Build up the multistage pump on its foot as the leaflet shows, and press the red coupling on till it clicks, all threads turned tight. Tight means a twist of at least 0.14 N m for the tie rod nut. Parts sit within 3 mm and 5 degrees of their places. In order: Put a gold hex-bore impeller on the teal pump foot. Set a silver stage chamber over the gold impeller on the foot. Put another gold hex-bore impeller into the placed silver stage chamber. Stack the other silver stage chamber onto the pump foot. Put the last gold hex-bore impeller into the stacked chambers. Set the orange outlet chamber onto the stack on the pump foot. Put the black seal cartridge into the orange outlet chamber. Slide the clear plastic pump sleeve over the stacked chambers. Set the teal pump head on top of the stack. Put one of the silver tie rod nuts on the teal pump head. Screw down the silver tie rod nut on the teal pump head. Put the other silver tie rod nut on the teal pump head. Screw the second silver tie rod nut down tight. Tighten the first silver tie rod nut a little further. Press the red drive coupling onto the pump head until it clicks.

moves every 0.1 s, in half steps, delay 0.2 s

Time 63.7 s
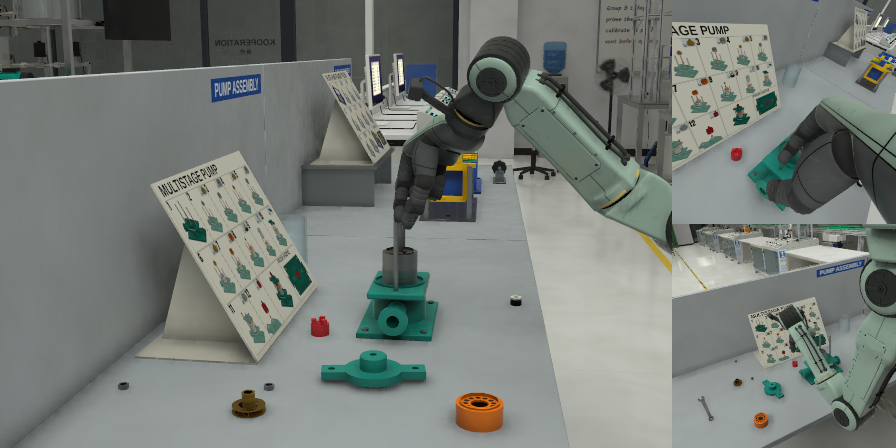C512 R523561557470595494479499598010t520535648i521576649m508552588r487548579e621561532

R422508425501476491500
R422508425503476492500
R423508424504476491500
R425508425504476491500
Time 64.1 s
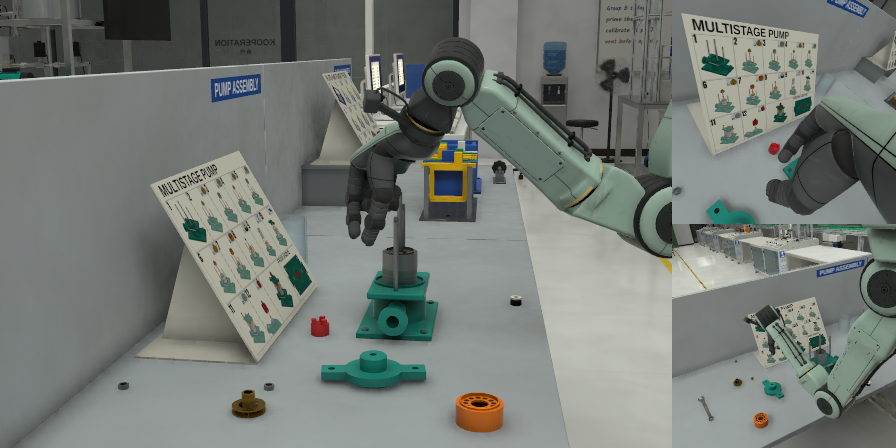C512 R507563541479597492462500592014t520533648i521579650m508552590r487548580e607556528

R424512426505476492500
R424518426504476493500
R427528426504476493500
R431540431505474492500
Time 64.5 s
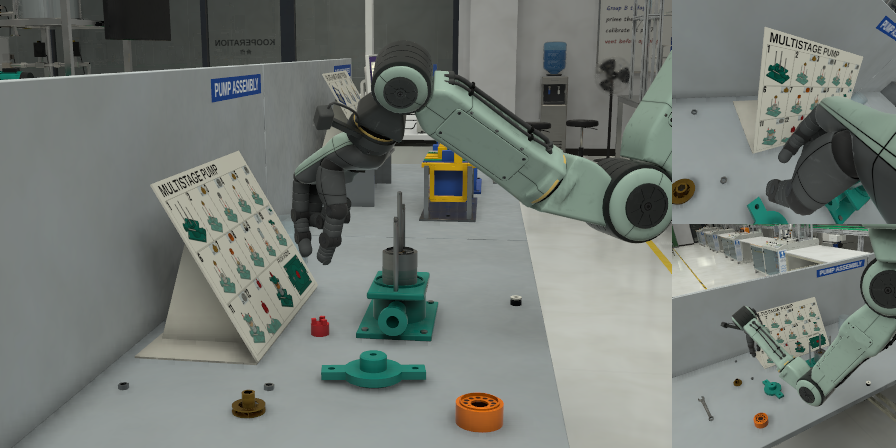C512 R490566524489599493446500584014t520533648i521579650m508552590r487548580e594550522

R440560442507474493500
R452576452506476494500
R471588471505482496500
R487588487504486498500
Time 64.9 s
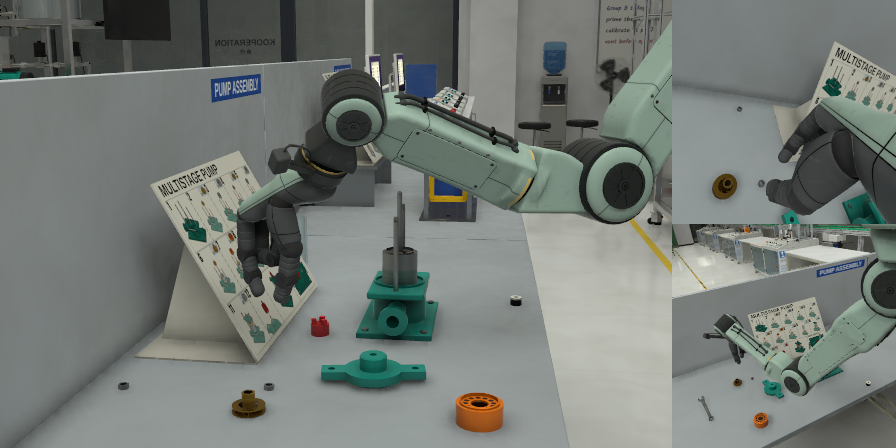C512 R477577510497600497431500572014t520533648i521579650m508553590r487548580e583542516

R498574496503490499500
R500552500502492501500
R500528500
hold
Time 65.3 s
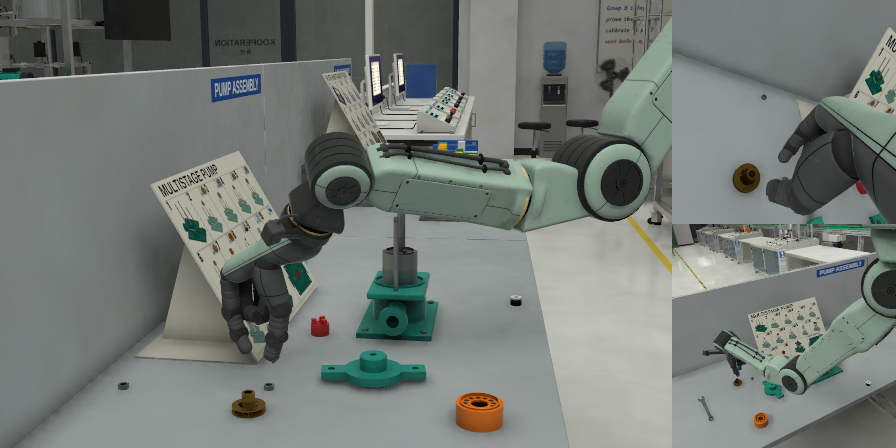C512 R474595507500600500424500565014t520533648i521579650m508553590r487548580e583542515

hold
R493516493
R485534483
R485536483
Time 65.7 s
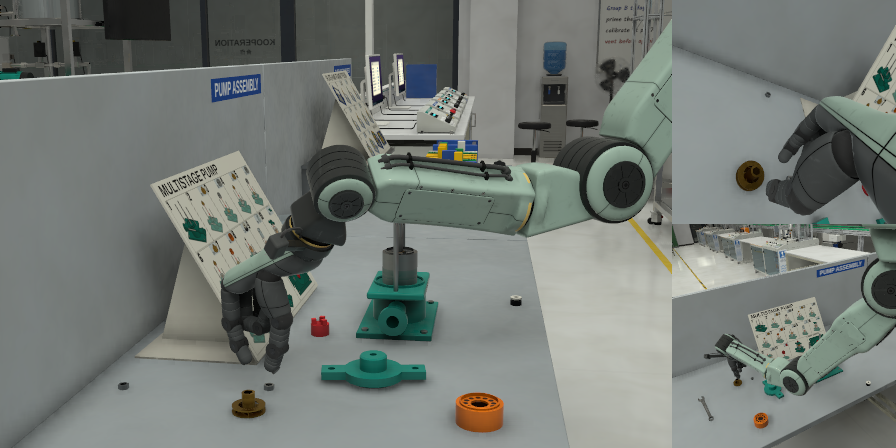C512 R474596507500600500424500564014t520533648i521579650m508553590r487548580e583542515

R488528490
R494526494
R499522497
R500512500
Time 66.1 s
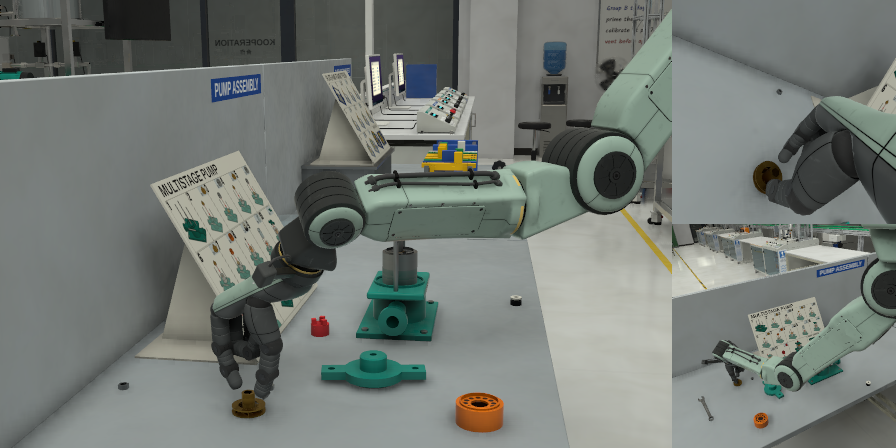C512 R471605504500600500423500564014t520533648i521579650m508553590r487548580e579538513

hold
hold
Rt500501500i500499500
Rt500505500i500496500
hold
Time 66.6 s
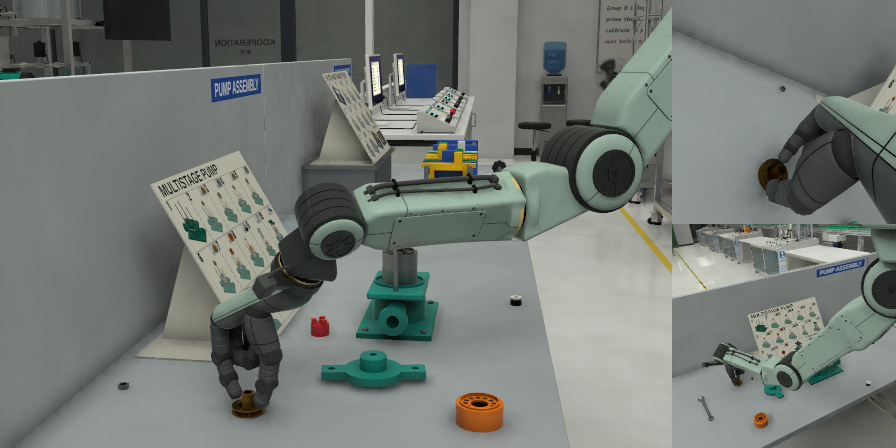C512 R471606504500600500424500564014t520533648i521579650m508553590r487548580e579538513

Ri500496500
Rt499503500i500496500
Rt499503500i500496500
Rt500503500i501496500
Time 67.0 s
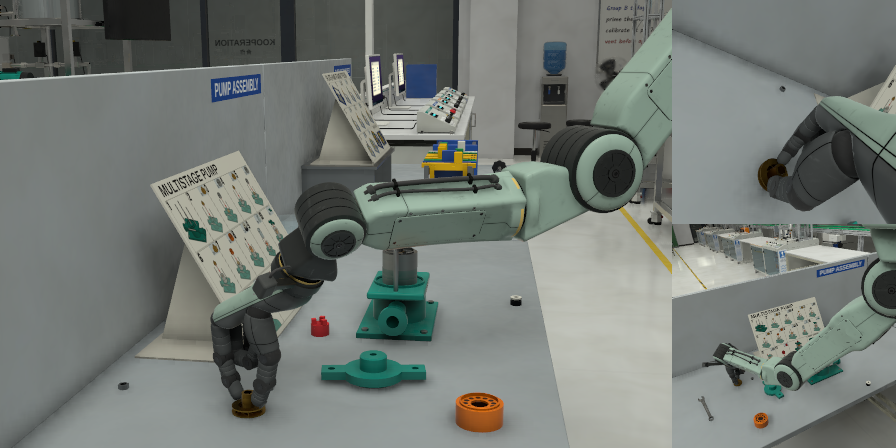C512 R471606504500600500424500564006t520538648i521574650m508552590r487548580e579538513

Rt500504500i500496500
Rt501500500i500499500
Rt501504499i501496499m500500498r500500499
Rt501507498i501493498m500500496r500500496
hold
Rt500508498i501493498m500500496r500500496
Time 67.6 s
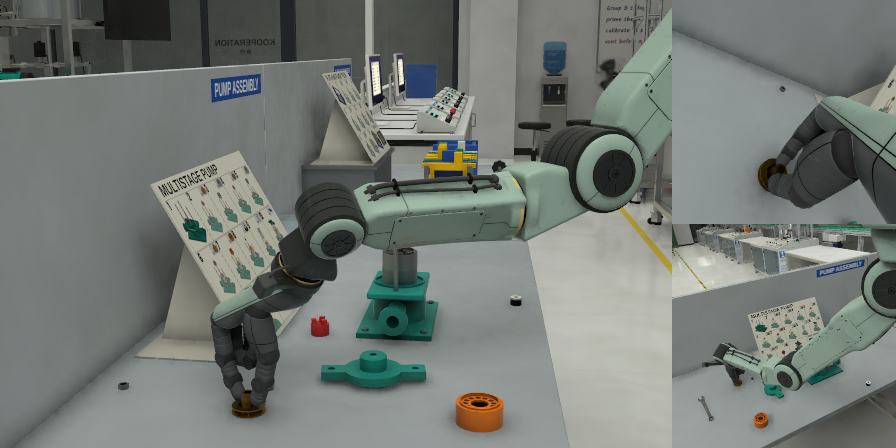C512 R471606504500600500424500564003t520540649i522571650m508553588r487548579e579538513

Ri501493498m500500496r500500497
Rr500500497
R500498500m500500496r500501497
R500484500
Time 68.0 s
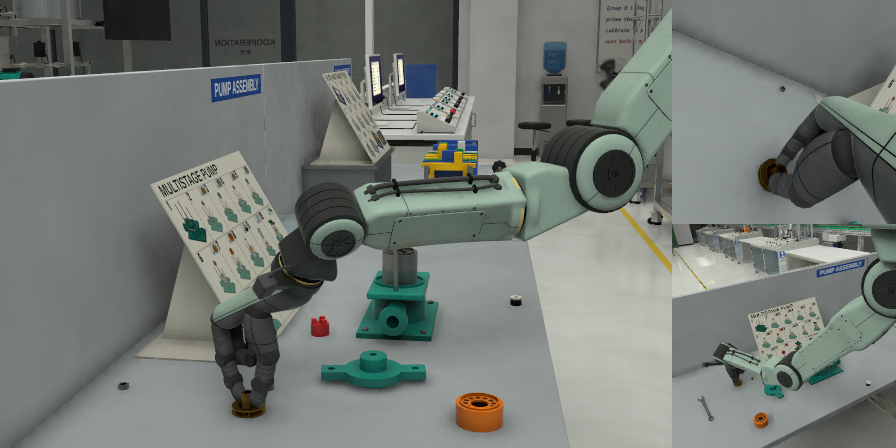C512 R471606504500600500424500564002t519541648i521570650m508553583r487549573e579538513

R500468500t501507498m500500496r500501497
R500460500
R500462500m500500497r500501497
R500476500
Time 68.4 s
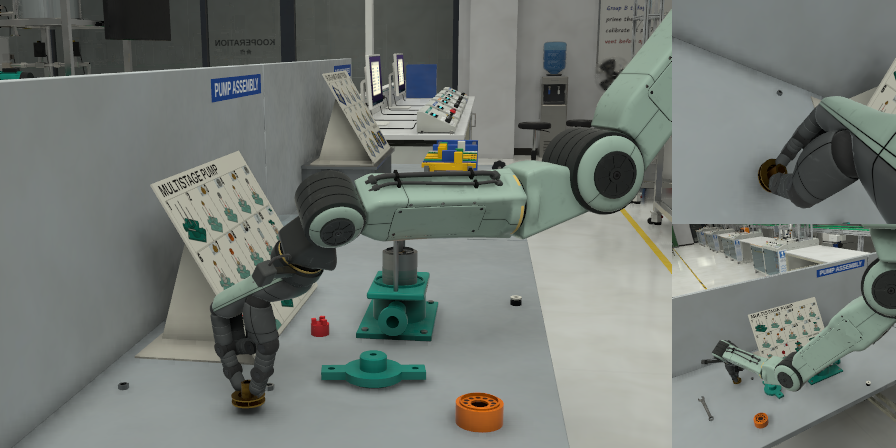C512 R471600504499600500423500564002t519541648i521571650m508553579r487550570e579539513

Rm500501498r500501498
hold
hold
R501498503
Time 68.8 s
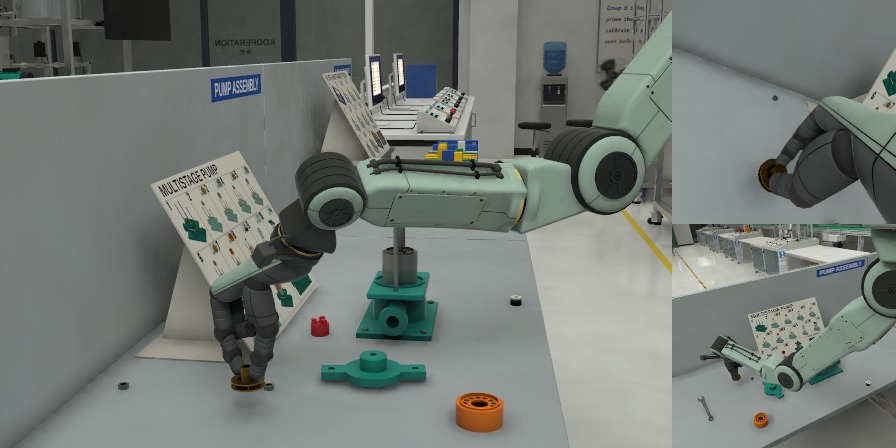C512 R471598504500600500424500564002t519541648i521571650m508554576r487551567e579539513

R502490501e502492501
R500474500e500476500
R500460500e500464500
R500450500e500460500
R500452500e500460500
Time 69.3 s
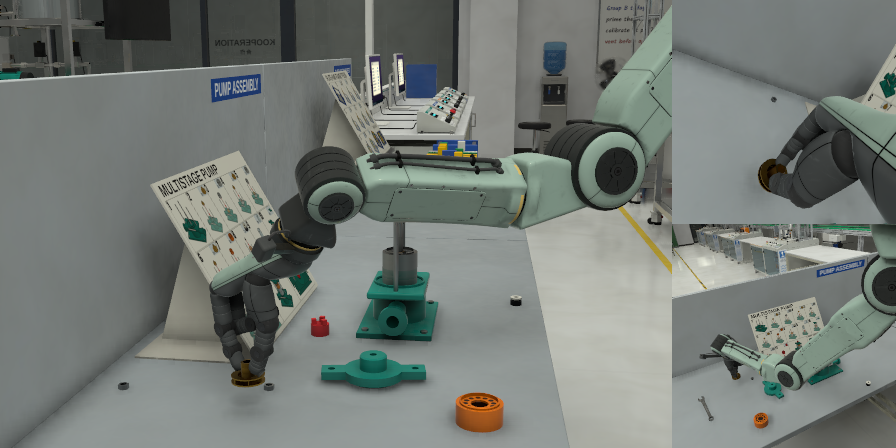C512 R471593504500600500423500564002t519541648i521571650m508554576r487551567e579534513

R500456500e500460500
R500462500e500460500
R500462500e500460500
R500464500e500460500
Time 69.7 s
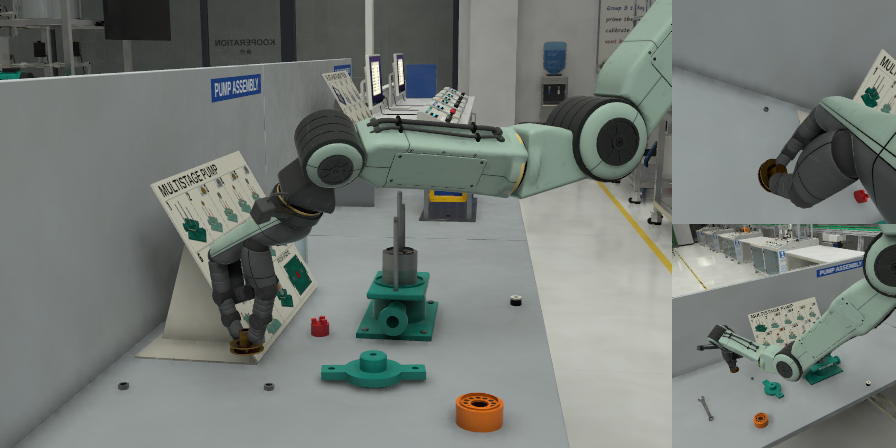C512 R471584504500600500423500564002t519541648i521571650m508554576r487551567e579528513

R500472500e502460501
Re502476501
hold
R502500501
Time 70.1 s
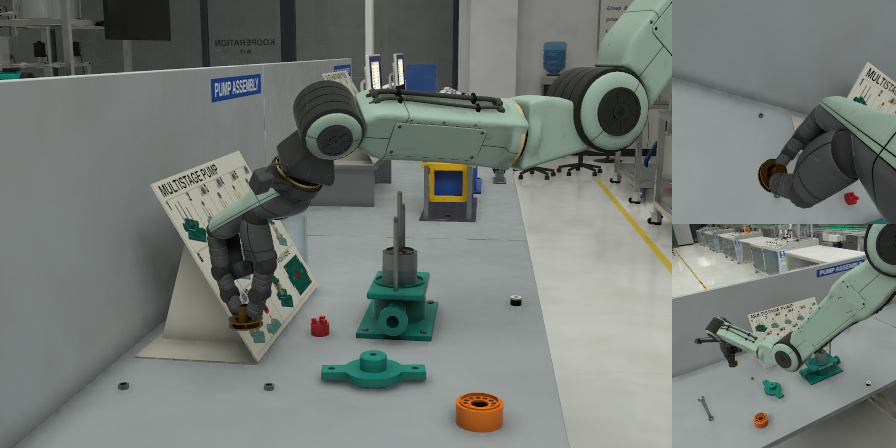C512 R471577504500600500424500564002t519541648i521571650m508554576r487551567e579519513

hold
Rt502507498r500501500
R502496504
R511490524500492500500
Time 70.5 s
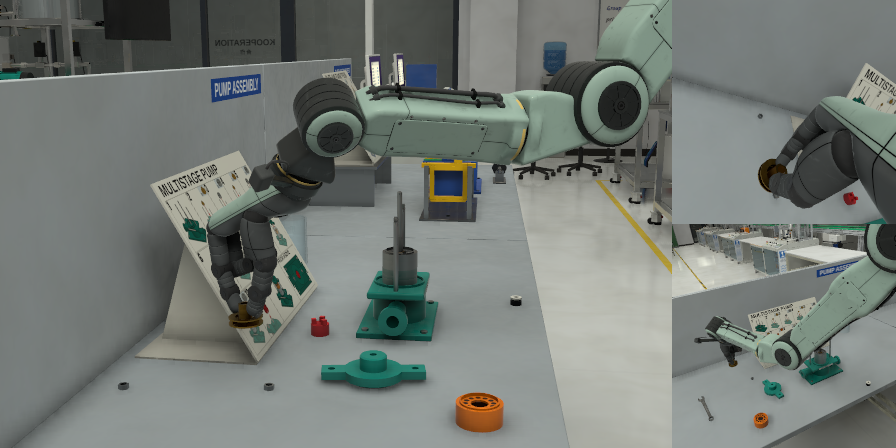C512 R471577504500600500424500564002t519541648i521571650m508554576r487551567e580518513

R524482547500484500500
R536476566498480499500
R541470580498478499500
R543468588500474500500
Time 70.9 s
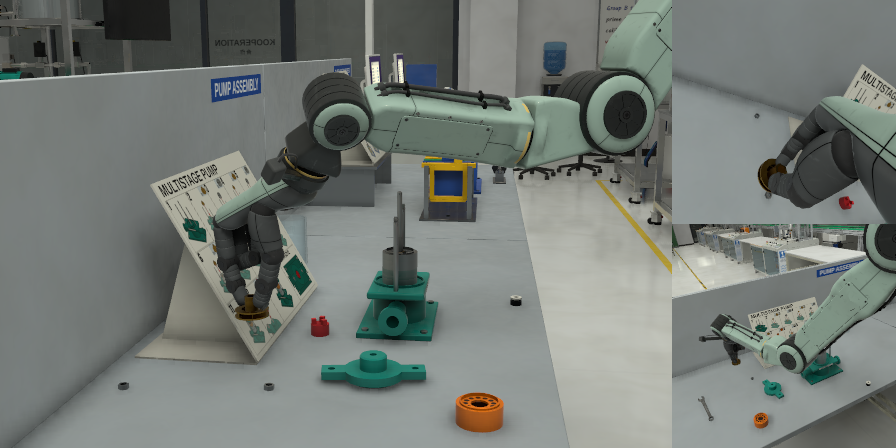C512 R474574511500600500419500558002t520541648i521571650m508554576r487552567e587525519

R545466592500472500500
R545466592500472500500
R547466593500472500500
R546466594499472497500
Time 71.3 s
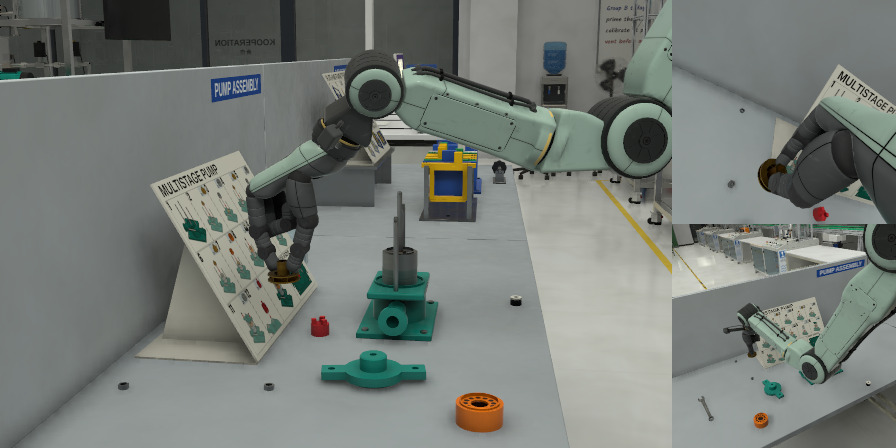C512 R484567530499600500409499541002t520541648i521571650m508554576r487552567e598532530

R546464594499472497500
R547464593500472500500
R547466593501472498500
R546466594499470497500
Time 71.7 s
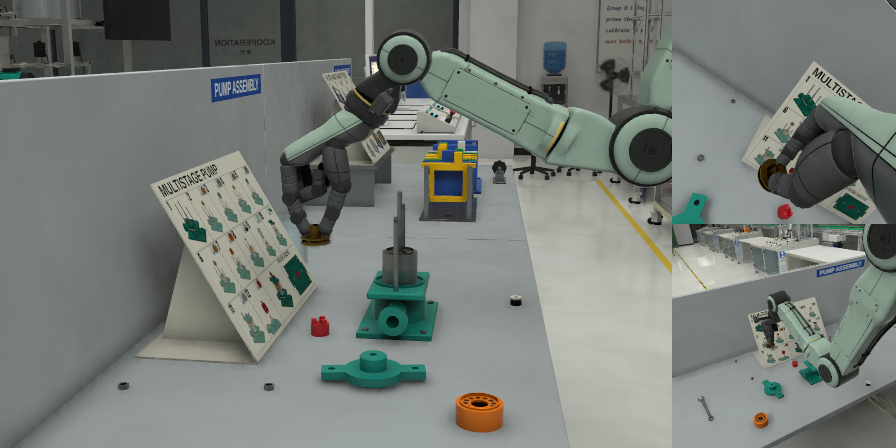C512 R493560549499600499403500522002t520541648i521571650m508554576r487552567e603534537

R546466594499470497500
R546466594501472498500
R546464594501472498500
R546466594499472497500
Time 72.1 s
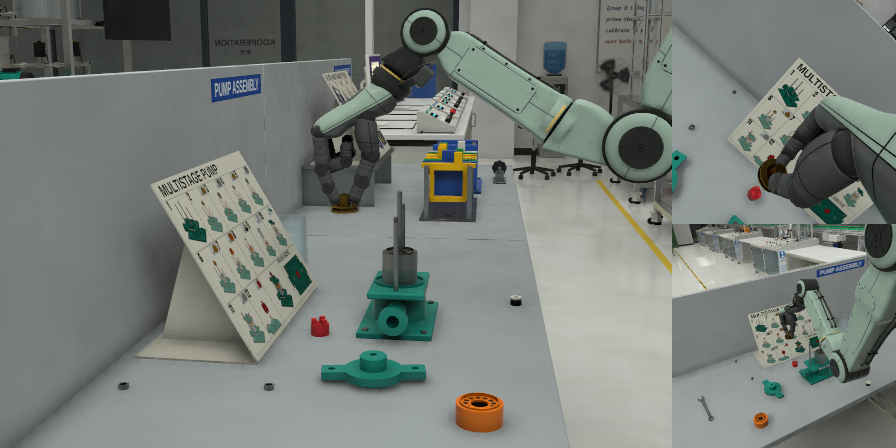C512 R504552569500600500400500500002t520541648i521571650m508554576r487552567e606534546

R546468594499472497500
R546478594499472497500
R544488591499474497500
R531508563498482499500
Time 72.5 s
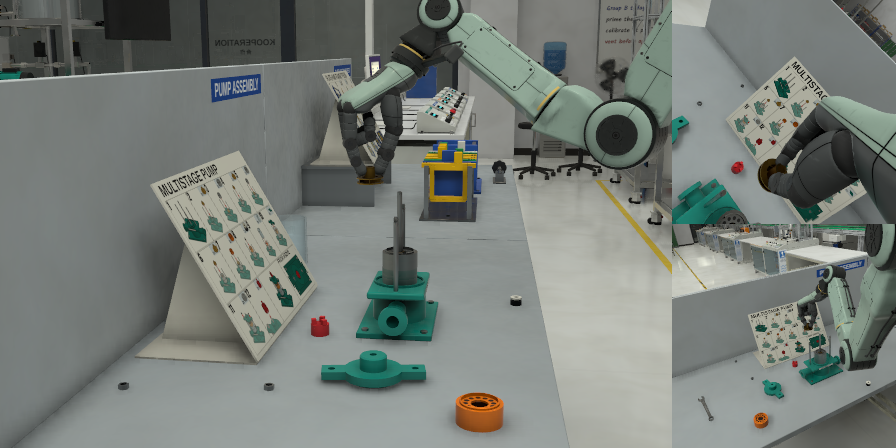C512 R514545590499600500402499478002t520541648i521571650m508554576r487552567e604531559

R515528531498490499500
R506526509
R500510500
hold
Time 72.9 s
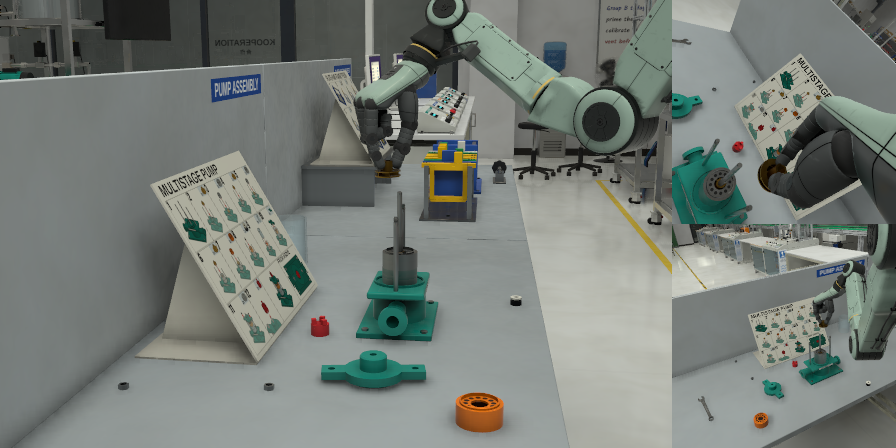C512 R521547604500600499407499464002t520541648i521571650m508554576r487552567e604528568

hold
R509502479503500499500
R516502460
R517504456
